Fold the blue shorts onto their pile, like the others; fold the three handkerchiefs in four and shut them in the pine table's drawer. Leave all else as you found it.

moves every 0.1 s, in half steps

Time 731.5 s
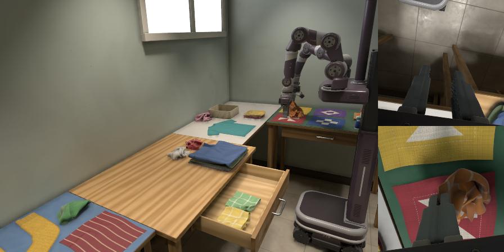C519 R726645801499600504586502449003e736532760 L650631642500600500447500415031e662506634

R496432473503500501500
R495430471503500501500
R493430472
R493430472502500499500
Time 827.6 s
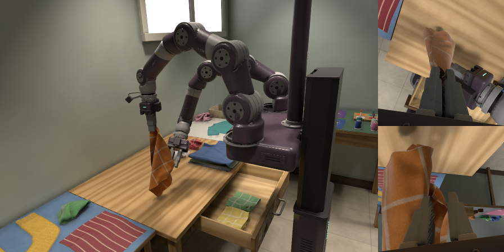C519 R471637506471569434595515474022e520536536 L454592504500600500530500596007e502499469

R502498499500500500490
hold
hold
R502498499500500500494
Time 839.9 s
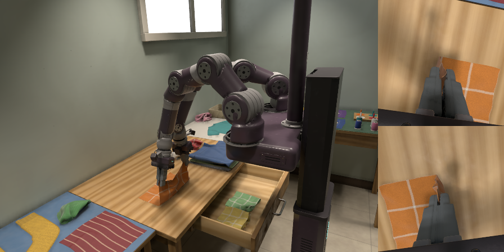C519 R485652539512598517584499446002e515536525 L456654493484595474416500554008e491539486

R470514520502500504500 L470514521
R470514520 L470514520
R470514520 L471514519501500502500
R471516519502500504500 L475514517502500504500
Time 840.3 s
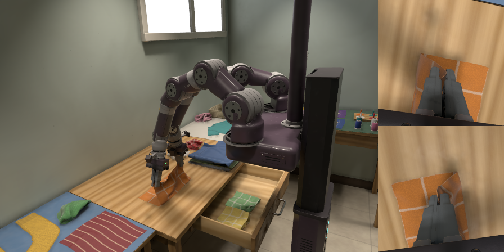C519 R478656544511598518584501446002e513543528 L449658498483595474416499553008e488545487

R475518517 L477516516
R474518515500500504500 L477516516502500504500
R474520515500500504500 L479518515
R477522516500500504500 L480520514502500504500
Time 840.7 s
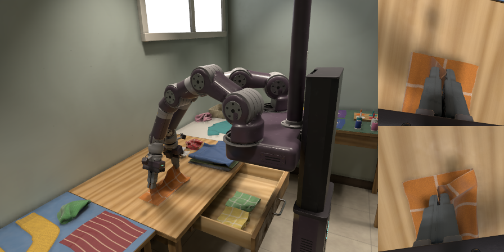C519 R472660547509598518584503446002e512551529 L444662501482595475415498553008e486552488

R480522514500500504500 L482520513
R479522513 L481518512504502503500
R481522512502500504500 L485518510504502503500
R485522510500500504500 L487518509502500504500
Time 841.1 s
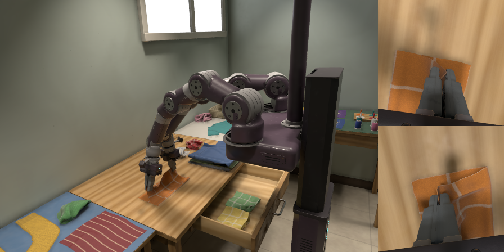C519 R467666551507598519584504446002e512560531 L440667504480595476416496554008e485558489

R485520510 L487518509
R487520511 L489518510501500502500
R487520509 L489516510502500504500
R488520508500500504500 L490516507
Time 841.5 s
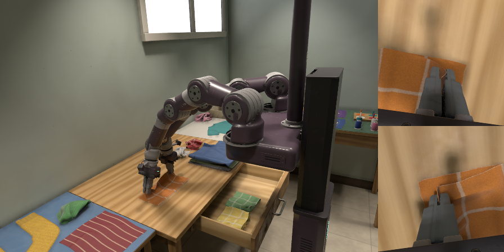C519 R464670553506598518584505446002e514570532 L437671506479595476416495553008e485565489

R492518506 L491514504
R495514503 L493512504
R498510501e506530499 L497508504
R498506501e504520500 L499504503
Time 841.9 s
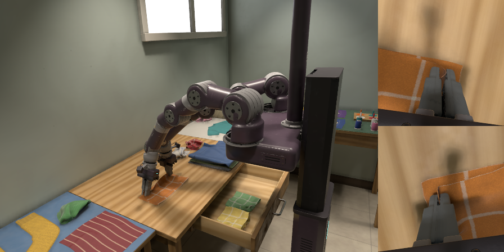C519 R462675554504598518584506446002e515578532 L435674507478595477416494553008e484570489

R501502502e504512500
hold
L502498499
hold
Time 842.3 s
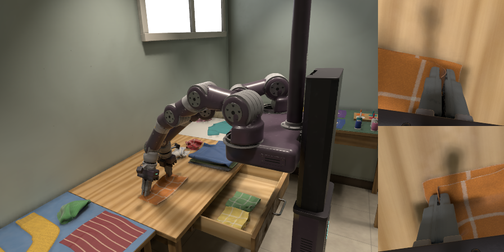C519 R461675554504598518584507446002e515579532 L434675507478595477416493554008e484570489

hold
R501498502502500504510 L500498500502500504510
R497500504503500505517 L497498504504500504511
R496498504503500505500 L496498504504500504500
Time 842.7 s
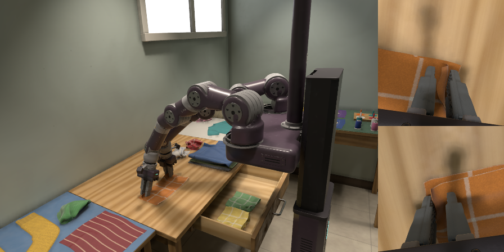C519 R461675555502598519584509446019e515578532 L434675508476595478416491553019e484570489

R496496504503500505507 L493498504503500505507
R494496505503500505500 L491498504503500505500
R493498508505500506504 L491498504504500507504
R492496511506500508500 L486496507504500509500
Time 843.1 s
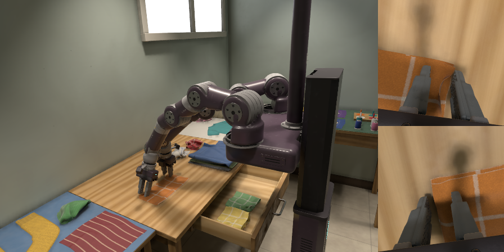C519 R459675556498598522583513446030e515578532 L432675509472594481416486553030e485571489

R489494510504500509503 L482494509506500508503
R492494511504500509500 L483494506506500508500
R492490511504498509500 L485490505508500507500
R492482511502500508500 L487482506509502504500
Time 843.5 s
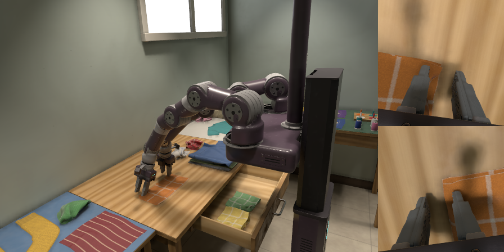C519 R456674559492596525583521448033e515576533 L427674511467593485417479552033e484571488

R496474509502500508503 L489476505508502503503
R496466509500498509500 L490468503510502502500
R496464506499498507500 L492466502509502500500
R499476503 L496476500
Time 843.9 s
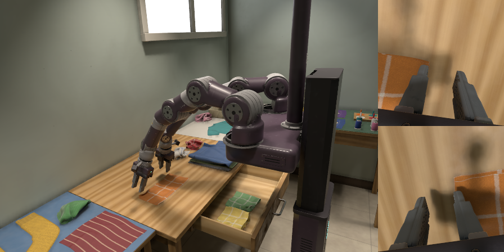C519 R454668561486596525582526448036e514567534 L425668512466594492418475552036e483564486

R503490501 L500490500503500501500
hold
L502498499500500500500
hold
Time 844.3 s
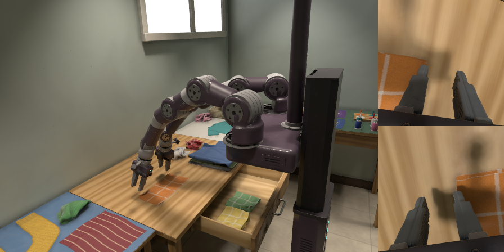C519 R454667561486596525582526448036e514565535 L424667512466594493418474552036e483563486

hold
R508494498498506501503 L503492496499500498500
R513490498496512502506 L503484492500500496500
R516482496494516501500 L502478486503500492500
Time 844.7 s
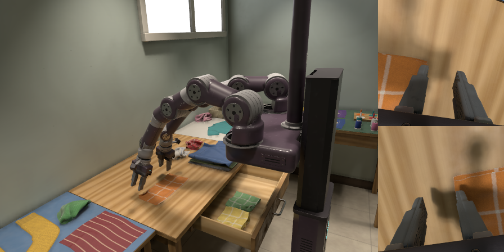C519 R455667561486596525579526444042e513564535 L424666511467594493418476552036e482561486

R521478496491520500504 L502474481502502490500
R521478496492522502500 L501470479502502490500
R523478497492524502504 L503470479502500490500
R523478497489524501500 L504470480501500488500
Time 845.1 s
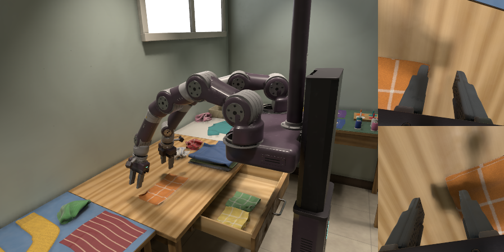C519 R459662560489597521568523431050e514556536 L424660507474597495417481552036e479554483

R523478497489522501504 L502470481501502488500
R522478496491522500500 L502470481502502490500
R522478496491522500504 L503470479502500490500
R522478496491522500500 L503470479501500488500
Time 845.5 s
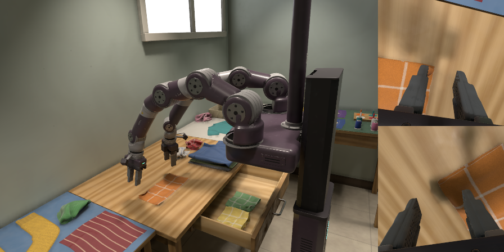C519 R463659559491598516557518420058e515549538 L424655503481598496416486553036e477547479

R522478496489522501504 L504470480503500487500
R523478497489522501500 L502470481504500489500
R521478498492524502504 L503470479502502490500
R521478496492524502500 L501470479501502488500
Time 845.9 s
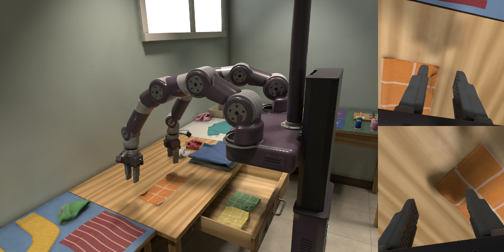C519 R468654558492599510540512409066e516543540 L424648498490600499416492553036e475542475

R522478496491522500503 L504472480501500488500
R521482496491520500500 L503474483502500490500
R517484498491516500500 L502476486501502493500
R513486498494512501500 L501482488501502493500
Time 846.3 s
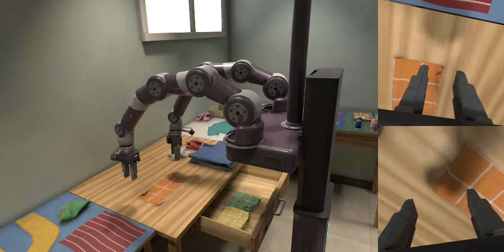C519 R472650558492600505525507404069e518537541 L425643494498600500416498554036e473539472

R510490497496508500500 L503486492500500496500
R506494499498504501500 L504492496
R504498500500502500500 L504496498
hold
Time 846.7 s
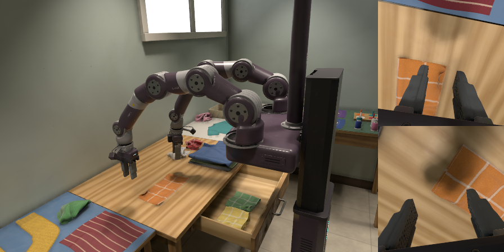C519 R473649557492600503521505402069e519536542 L425641493500600500416500554036e473538471

hold
hold
hold
R503502501 L502502499
R503514501e498520501 L502514499e498522501
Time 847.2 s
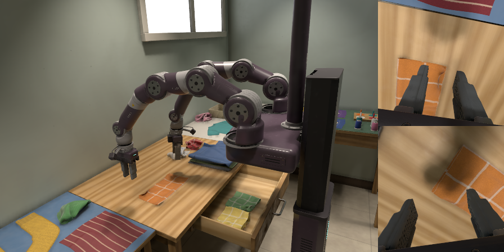C519 R473649557492600503521505402069e519536542 L424642493500600500416500554036e473538471

R502532499e498536501 L503532501e498538501
R502544499e498548501 L503546501e496550502
R500546500e498550501 L503548501e496552502
R503544501e498548501 L502542499e498548501
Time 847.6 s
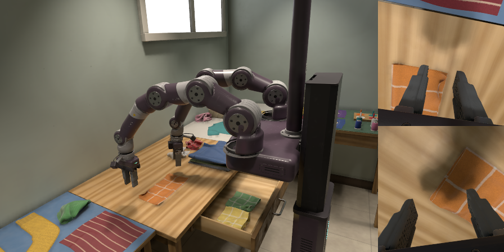C519 R473658557492600503521505402069e518545542 L425651493500600500416500554036e473547472

R503538501e500542500 L502536499500500500500e498542501
R504532498e500538500 L504530498e500538500
R502518499e502526499 L504518500e502528499
hold
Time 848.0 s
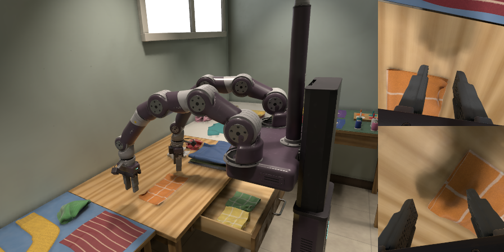C519 R472665557492600503521505402069e519553541 L424658493500600500416500554036e473555471

hold
L502498499
hold
hold
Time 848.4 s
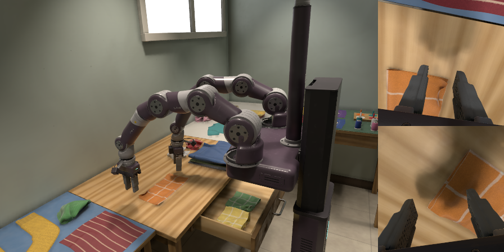C519 R473665557492600503521505402069e519553542 L424658493500600500416500554036e473555471

R497500490500506500500 L506494495500494500500
R493500477499514498500 L513490489500486500500
R487498464497522499500 L516484483500478500500
R479498459497528499500 L518480478500472500500
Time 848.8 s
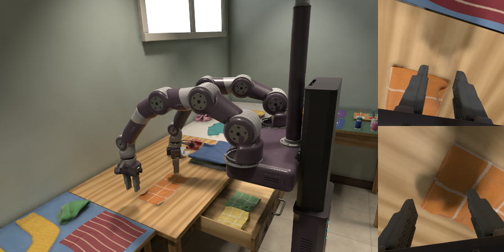C519 R470665552493600503509504400069e517554539 L427655491500600500410500543036e474552470

R479498457497530499500 L520478477500470500500
R481500458497530499497 L521480479500470500500
R482500460497530499500 L521480479500470500500
R483502462496530497500 L521480480499470498500
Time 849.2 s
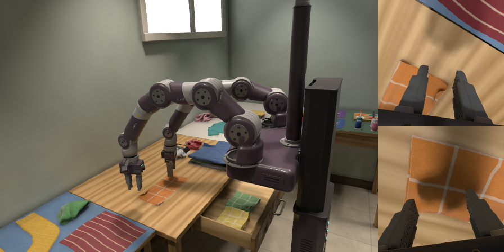C519 R465666543496600503485502401066e515556532 L431651486499600500402499521036e476545467

R485502465496530497500 L521480480499472498500
R486502467497530499500 L521482483500472500500
R487502469497524499500 L522482482500470500500
R487504469497518499500 L524480481499468498500
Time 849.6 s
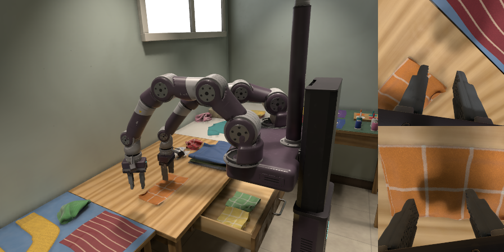C519 R461667535498600502466501406066e513560528 L435648482500600500400500498036e479539465

R486508471497516499500 L522480482499468498500
R487512470497514499500 L523482484500470500500
R488514472500514500500 L523482484500470500500
R489514474500514500500 L523482484500470500500
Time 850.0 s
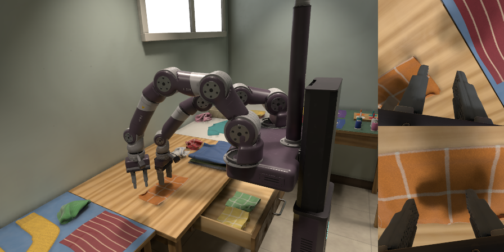C519 R458670529499600501455501411066e512566524 L440644478499600500403499474036e482534462

R490514480497514499500 L523482484499470498500
R495516485497512499500 L524484486499470498500
R498516492498510501500 L521486489500472500500
R500516496498508501500 L520486490500476500500
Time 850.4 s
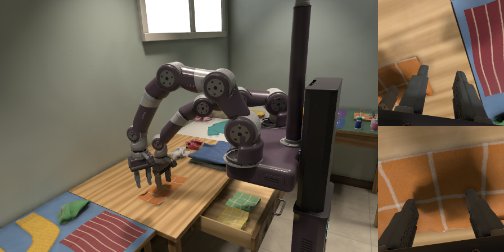C519 R456673526500600500447500415066e511572523 L444641475499600500411499454036e485529460

R502516499 L520488490501480497500
R503516501 L521490492501482497500
R503516501 L518490496500484500500
R500514500 L517492498498488501500
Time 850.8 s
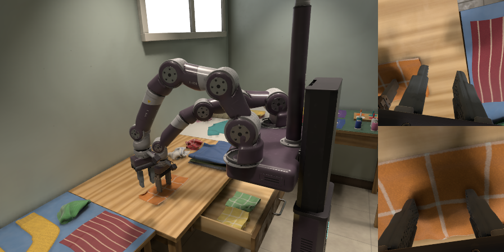C519 R456677526500600499446500416066e511577523 L448639473500600500418500442036e487526459

R503510501 L511494499500490500500
R503506501 L509496500
L504496500500496500500
hold
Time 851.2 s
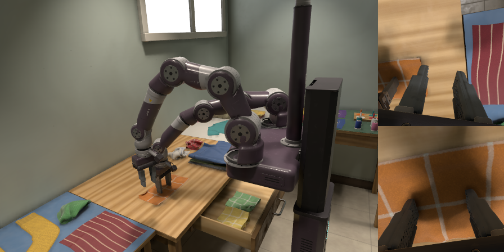C519 R456678526500600500446500416066e512579523 L449639473500600500421500439036e488525459

R503502501500500500500
hold
L503498501
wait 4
R504502500500500500490
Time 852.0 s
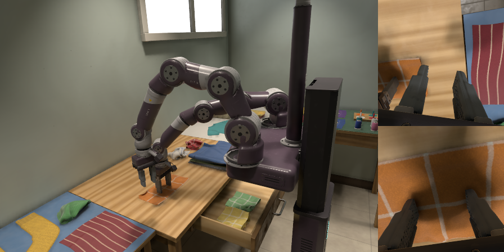C519 R456678526500600500446500416066e512579523 L449639473500600500421500439036e488525459

hold
hold
hold
R504502500500500500490
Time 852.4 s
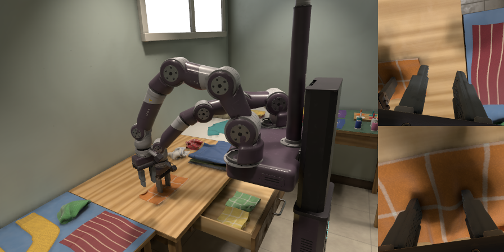C519 R456678526500600500446500416056e512579522 L449639473500600500421500439036e488525459

R504502500500500500490
hold
hold
R504502500500500500490
R504502500500500500490
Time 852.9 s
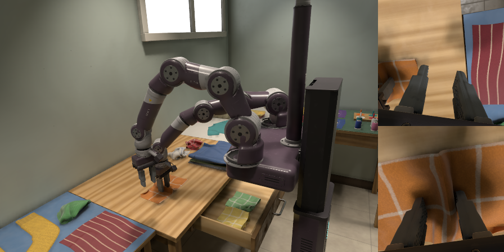C519 R456678526500600500446500416041e512579522 L449639473500600500421500439036e488525459

R504502500500500500503
hold
R504502500500500500490
hold
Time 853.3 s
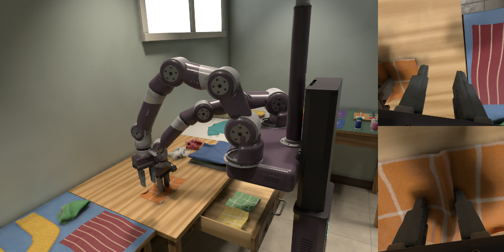C519 R456678526500600500446500416039e512579522 L449639473500600500421500439036e488525459

hold
hold
R504502500500500500490
R504502500500500500490
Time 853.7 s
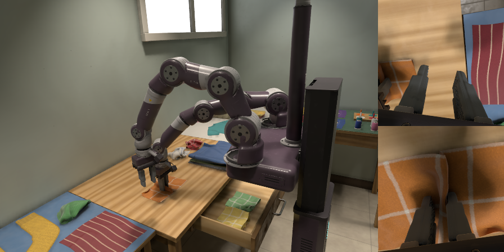C519 R456678526500600500446500416020e512579522 L449639473500600500421500439036e488525459

hold
hold
R504502500497500499490
R504502500497500499490
R504502500500500500500
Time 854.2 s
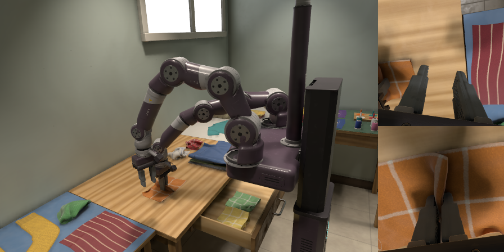C519 R456678526500600500446500416010e512579523 L449639473500600500421500439036e488525459

hold
R504502500500500500495 L503498501
R504502500500500500495
R505502502500500500495
